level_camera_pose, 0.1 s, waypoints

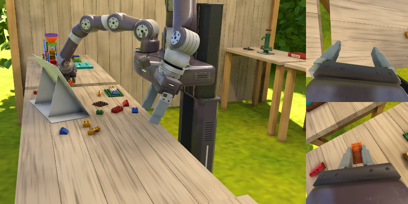R -497 462 1939, -1 70 72, 100 0 2, 30. L 1 300 884, -39 92 1, -22 -10 97, 94. Base. Camera 543, 1 29 96, 100 -3 0
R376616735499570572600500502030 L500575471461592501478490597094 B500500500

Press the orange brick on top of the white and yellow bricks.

R381615733499570571600500502020
